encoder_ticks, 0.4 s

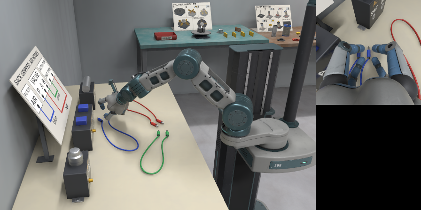R joints 84 31 41 89 26 6 157, -307 -649 63, -66 -38 -64, 4 84 -54, 35, tips 0 -27 157, 27 0 158, 0 27 158, -27 0 158. Torso joints 545. Base. Camera 1026 -643 747, -88 16 -45, 18 98 0
3000,2400,2515,3055,2348,2111,3831,35,0,-27,157,27,0,158,0,27,158,-27,0,158,545,0,0,2048

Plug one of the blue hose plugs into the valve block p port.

3024,2389,2587,3001,2340,2084,3831,37,0,-28,157,27,0,157,0,28,158,-28,0,158,545,0,0,2048
